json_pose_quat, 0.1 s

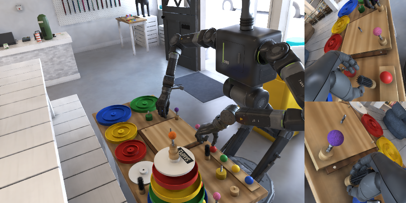R 331 -306 24, 1 1 -100, 83 56 1, 23, tips 15 25 124, 23 64 125, 6 63 126, -10 40 66, -21 39 59. L 335 147 104, 0 -1 -100, -51 86 -1, 39, tips 15 -20 124, 24 -74 125, 6 -74 125, -10 -40 66, -21 -39 60. Base. Camera 890 879 845, -33 -81 -48, -90 42 -10
{"right": {"position": [0.331, -0.306, 0.024], "rotation": [0.000, 0.468, 0.884, 0.005], "gripper": 0.023, "thumb": [0.015, 0.025, 0.124], "index": [0.023, 0.064, 0.125], "middle": [0.006, 0.063, 0.126], "ring": [-0.010, 0.040, 0.066], "little": [-0.021, 0.039, 0.059]}, "left": {"position": [0.335, 0.147, 0.104], "rotation": [0.000, -0.267, 0.964, -0.003], "gripper": 0.039, "thumb": [0.015, -0.020, 0.124], "index": [0.024, -0.074, 0.125], "middle": [0.006, -0.074, 0.125], "ring": [-0.010, -0.040, 0.066], "little": [-0.021, -0.039, 0.060]}, "base": [0.000, 0.000, 0.000]}

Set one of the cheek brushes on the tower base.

{"right": {"position": [0.331, -0.306, 0.023], "gripper": 0.006, "thumb": [0.016, 0.038, 0.121], "index": [0.023, 0.058, 0.123], "middle": [0.006, 0.059, 0.124], "ring": [-0.010, 0.040, 0.063], "little": [-0.021, 0.039, 0.057]}, "left": {"position": [0.335, 0.148, 0.104], "thumb": [0.015, -0.019, 0.124]}}
